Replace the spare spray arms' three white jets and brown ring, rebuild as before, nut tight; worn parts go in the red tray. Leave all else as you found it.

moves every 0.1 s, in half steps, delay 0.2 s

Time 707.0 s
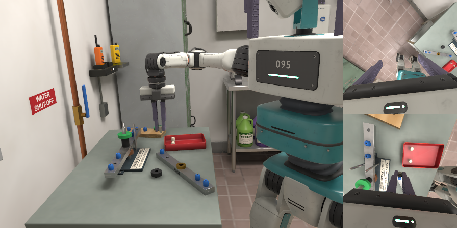C515 R487590519500600500600500491016e530527577 L548502372500600501428499570128e616465357

R538558549e570528519
R523560530e543514511
R509552514e520500506
R503540505e504500501
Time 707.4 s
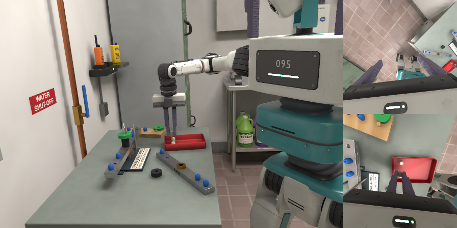C515 R496601532500600500600500491016e549535584 L548502372500600501428499570128e616464357

R500522500
R498510498
hold
hold
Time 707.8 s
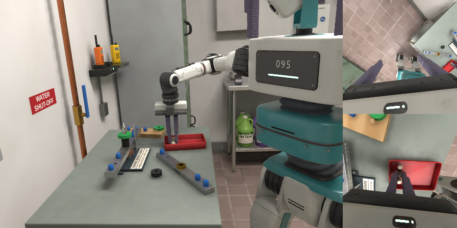C515 R497609533501600500600500491016e551535585 L548502372500600501428499570128e616465357

R500500500
hold
R500500500500500500510
R500500500500500500509
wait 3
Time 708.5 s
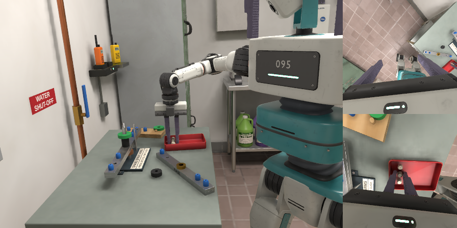C515 R497609533500600500600500491026e551535585 L548502372500600501428499570128e616465357

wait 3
R500482500
R500462498
R492440490504500499500
R479424478508500498500
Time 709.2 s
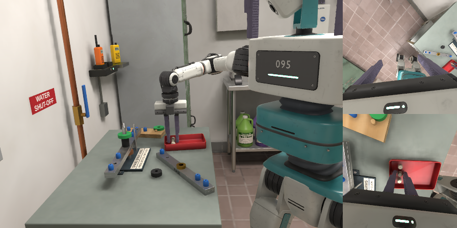C515 R497607533500600500600500491025e551535585 L548502372500600501428499570128e616465357

R465422463510500500500
R456428450512500499535
R449434444512500497500
R443440439510500498500
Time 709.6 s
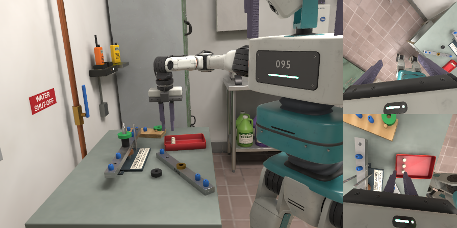C515 R491591527501600506600500490025e541531582 L548502372500600501428499570128e616464357

R441446437510500500500
R439452436512500499500e416448427
R436458434512500499500
R430464434510500500500
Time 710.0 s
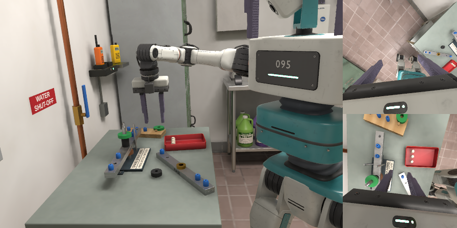C515 R479577513502599515600499490060e518522569 L548502372500600501428500570128e616464357

R428480434510500500500
R426494437513500501500
R429524450513498501500e457488409
R438556469511498502500e470504429
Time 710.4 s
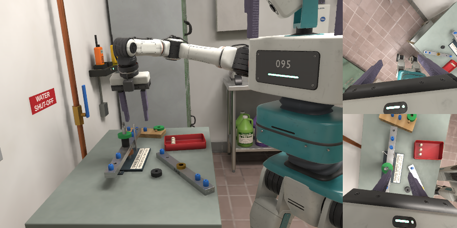C515 R463571499504597523599499490060e502512549 L548502372500600501428500570128e616464357

R456580494511500502500
R475592516510500500500
R490588527506498501500
R498572527504498501500
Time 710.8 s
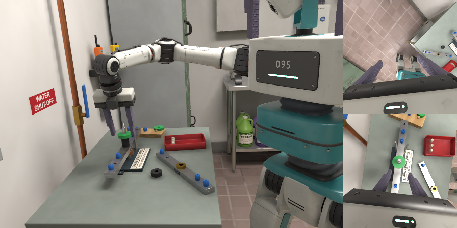C515 R452584493504595532599499490060e494513532 L548502372500600501428499570128e616465357

R500554520
R501540514
R500524510
R499512506
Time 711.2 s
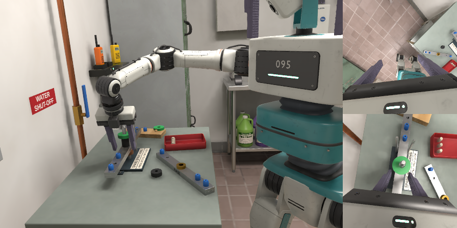C515 R451599498504593535600499491060e494520532 L548502372500600501428499570128e616465357

R500504502
hold
hold
R500500500500500500460
R500500500500500500460
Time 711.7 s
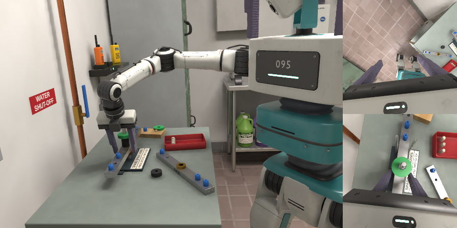C515 R451601499504594535600499491060e494521534 L548502372500600501428499570128e616465357

R500500500500500500460
R500500500500500500460
R502500500500500500466
hold
hold
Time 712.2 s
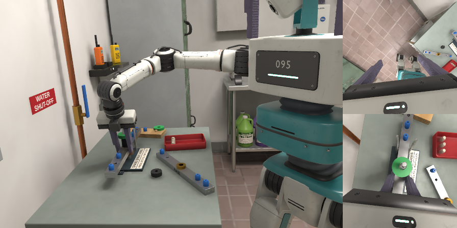C515 R451601499504594535600500491035e494521534 L548502372500600501428499570128e616465357

hold
R502486500e500488498
R502470500
R502446500
R502426498
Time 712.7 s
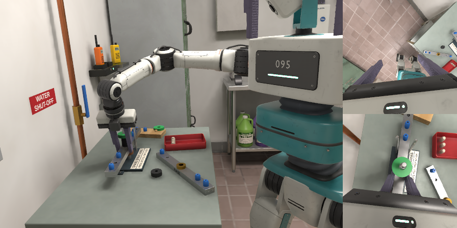C515 R451600500504594535600499491035e494520534 L548502372500600501428500570128e616464357

R502414498
R502410500
R500408500e505464497
R503408497e506458492
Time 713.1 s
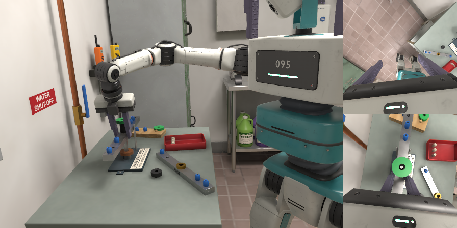C515 R451584499504594535600500491035e495515535 L548502372500600501428500570128e616464357

R510410479500490500500e510446488
R518418459498476500500e513436483
R531432436496470501500e508446474
R541448419498470498500e508452463
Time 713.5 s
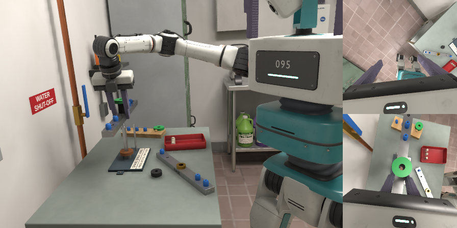C515 R453565496502594534600499496035e496506534 L548502372500600501428500570128e616465357

R545466410498470498500e504458452
R548480405498470500500e501468451
R550494405498468500500e498482447
R548506405498468500500e495490442
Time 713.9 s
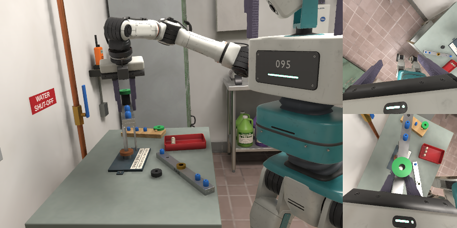C515 R462556479495595531598499520035e498495527 L548502372500600501428500570128e616464357

R547524408500470500500e495498440
R544536412500470500500e494504438
R541552419500468500500e493512442
R537564426500470502500e494520444
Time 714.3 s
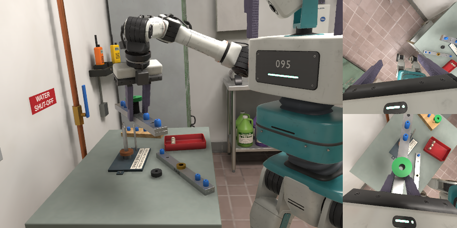C515 R472559458487595528590500543035e497493514 L548502372500600501428500570128e616464357

R532578440500470502500e493528448
R524588452502470502500
R518594463502468502500
R512596471503470503500
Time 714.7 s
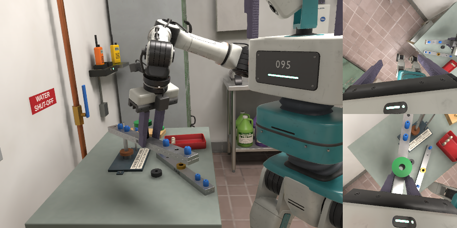C515 R480575443480595524577500563035e496497502 L548502372500600501428499570128e616465357

R508594482503472503500
R504586489503474503500
R501568496502482502500
R502550498502492502500
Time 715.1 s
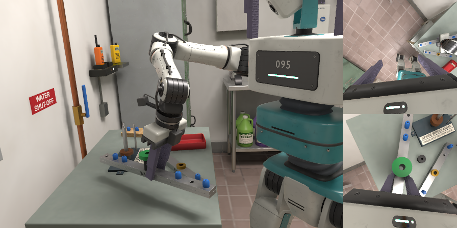C515 R482597437473594521561500580035e494508494 L548502372500600501428499570128e616465357

R500538500500496502500
R500530500
R500518500
R500510500
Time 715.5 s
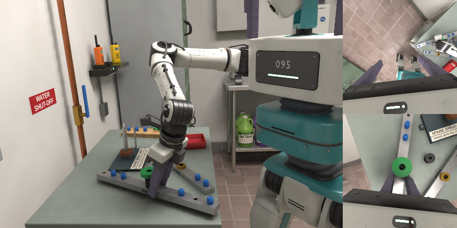C515 R482609436471594519555500584035e493515492 L548502372500600501428499570128e616465357

hold
hold
hold
R500502502500500500521
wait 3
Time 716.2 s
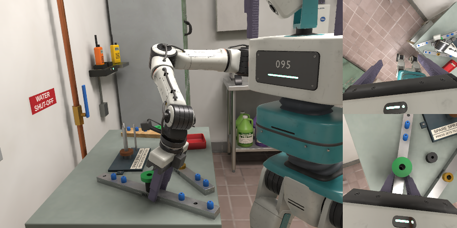C515 R482611436470593520555500584035e493517491 L548502372500600501428499570128e616465357

hold
hold
hold
hold
R505482495
